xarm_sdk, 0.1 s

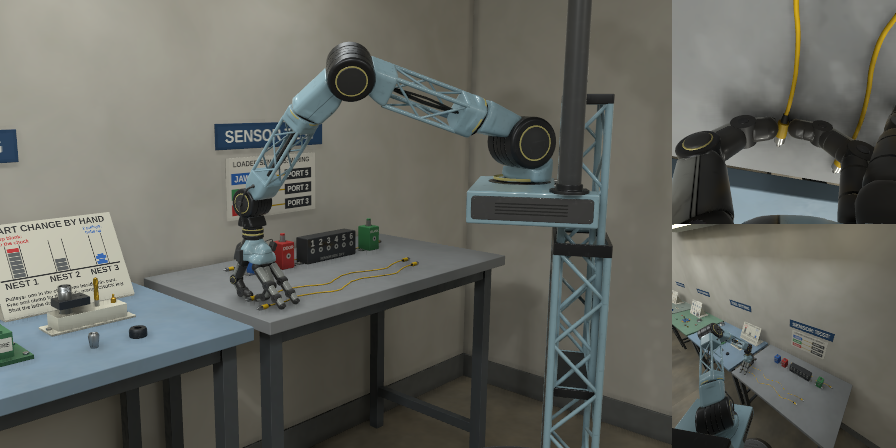R 764 163 854, 0 1 -100, -95 30 0, 10, tips 0 -19 158, 30 124 158, 0 14 160, -30 124 158. Base. Camera 3 1891 1397, 28 -94 -17, -96 -29 0
arm.set_servo_cartesian([764.3, 163.5, 853.6, -179.8, 0.4, -107.7])
arm.set_gripper_position(54)
arm.move_thumb(0.0, -18.6, 158.0)
arm.move_index(30.3, 123.8, 157.9)
arm.move_middle(0.0, 14.4, 160.1)
arm.move_ring(-30.3, 123.8, 157.9)
base.move(0.0, 0.0, 0.0)

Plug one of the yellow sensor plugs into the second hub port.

arm.set_servo_cartesian([764.4, 163.5, 852.7, -179.9, 0.4, -107.7])
arm.set_gripper_position(0)
arm.move_thumb(0.0, -5.6, 150.0)
arm.move_index(30.3, 118.8, 161.9)
arm.move_middle(0.0, -6.6, 146.1)
arm.move_ring(-30.3, 118.8, 161.9)
base.move(0.2, 0.0, 0.0)
